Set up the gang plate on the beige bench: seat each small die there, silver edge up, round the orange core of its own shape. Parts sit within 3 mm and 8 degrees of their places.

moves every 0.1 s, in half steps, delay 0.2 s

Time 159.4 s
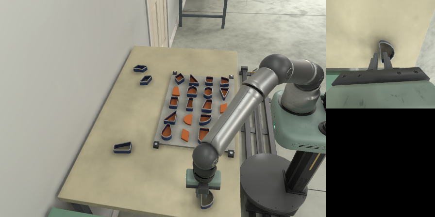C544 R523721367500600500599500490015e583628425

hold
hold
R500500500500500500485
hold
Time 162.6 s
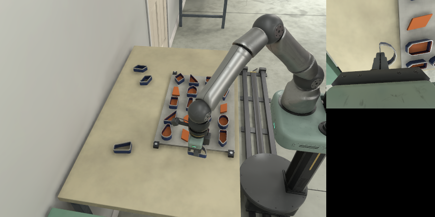C544 R522711408500600500523500597001e582608459

R502500544500464500500
R502500542500464500500
R502498542500462500500
R502500544502462500500
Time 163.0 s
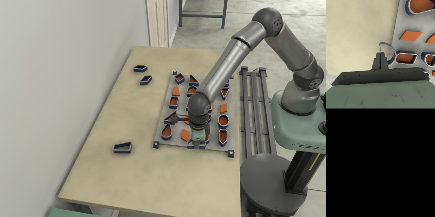C544 R522711417500600500494500600001e583606466

R502500544502462500500
R502500544500462498500
R503498546500462498500
R501500547500462500500e504496540
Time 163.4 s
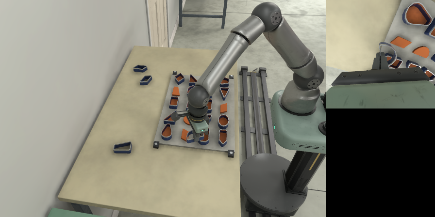C544 R523711427500600500465500594001e584604473

R502500544500464500500e504496540
R503500546500464500500
R501498547500462500500
R501500549500462500500
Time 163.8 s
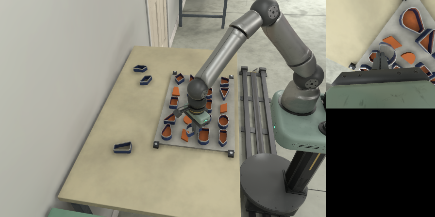C544 R523711437500600500440500580001e585603482

R499500549500462500500
R499500549500462500500
R499500547500462500500
R499500549500462500500
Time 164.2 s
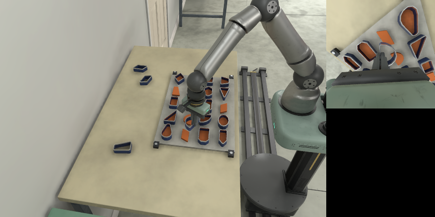C544 R523711447500600500421500562001e586602487

R499500549500464500500
R497508549500464500500
R497516547502464500500
R499522537502472500500
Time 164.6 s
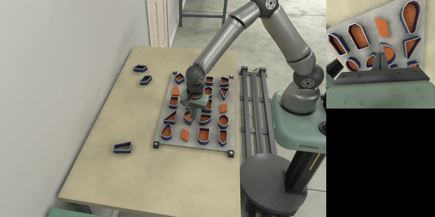C544 R523712459500600500406500533001e588603497

R500524522500482500500
R500520510500492500500
R499512504
hold
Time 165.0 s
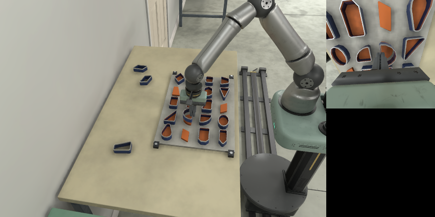C544 R523716465500600500402500519001e587605501

hold
hold
R500508500
R500516500
R500518498500498500500
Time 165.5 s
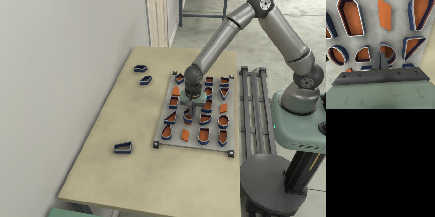C544 R522717465500600500402500519001e586606501

R502514500
R502512500
R500510500
hold
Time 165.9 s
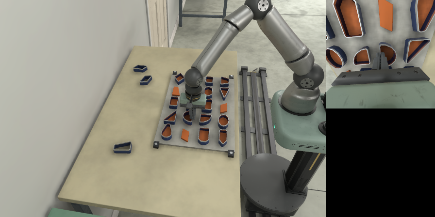C544 R523721465500600500402500518001e584607501

hold
R500502500500500500514
hold
hold
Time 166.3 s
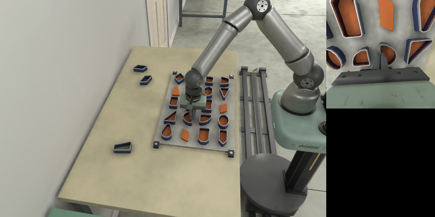C544 R523722465500600500402500518001e584607501

hold
R500496500
R500478500
R498460498
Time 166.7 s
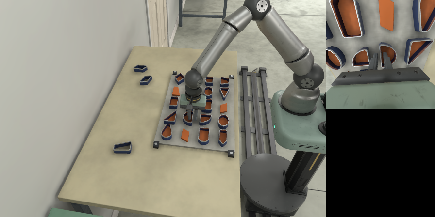C544 R523722465500600500402500518015e584607501

R489456496498504502500
R478464492499510504500e508494500
R462478485499518506500
R445492478498524509500
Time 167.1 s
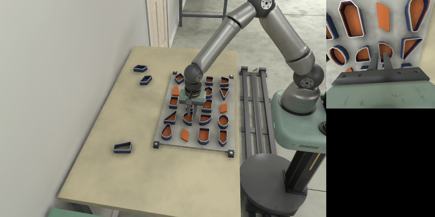C544 R520713464498600500402498521015e587605501

R431500470496528511500
R425500468494532513500
R420498466492534514500
R420498466492534514500
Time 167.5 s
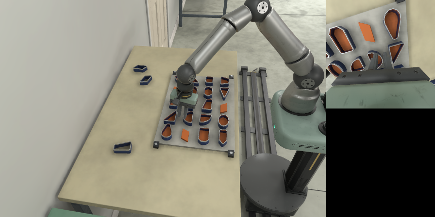C544 R506712458490600498409492542015e581609496

R420498466492534514500
R420498466492532514500
R421498468490532514500
R421498468488532512500
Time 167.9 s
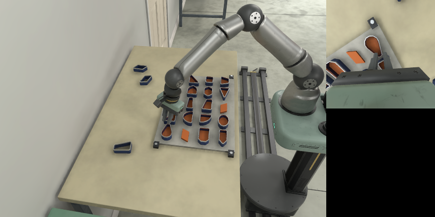C544 R488712450480598496424487564015e573615488

R422498466488532512500
R422500466488532512500
R420500466486532513500
R421500468486532513500
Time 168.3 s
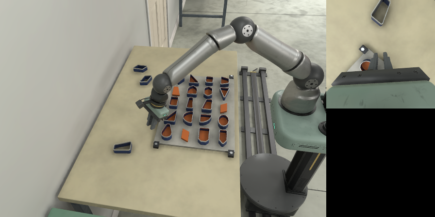C544 R471711443470595494444488582015e566624480

R420500466485532515500
R422500466484530513500
R432504472486526511500
R443510476488522511500
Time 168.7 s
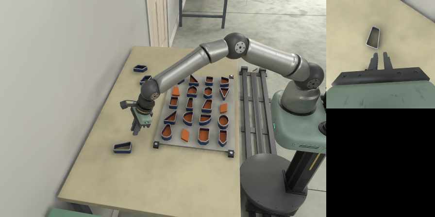C544 R453711435460591491466494594015e559637471

R460514483491516508500
R473518489493510505500
R487516494
R496510499
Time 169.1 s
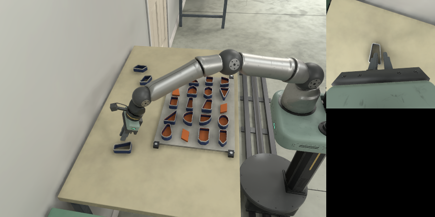C544 R444714431454588490479500598015e555648466

R500504500
hold
hold
R500520500
